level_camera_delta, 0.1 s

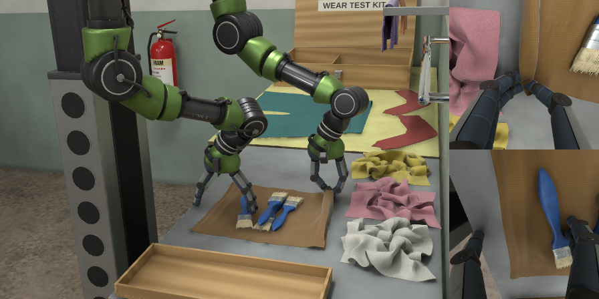R -29 587 1246, 0 100 0, 95 0 -33, 126, tips 0 -75 146, 12 74 147, -12 75 146. L 242 580 1280, 13 99 -4, -94 14 32, 0, tips 0 6 146, 12 -4 147, -12 -6 147. Base. Camera 1405, -2 34 94, 100 5 0

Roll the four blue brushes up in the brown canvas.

R498500501500500500500t500499499i500501500m500498501 L500500500t500476486i500518490m500519490 B500500500
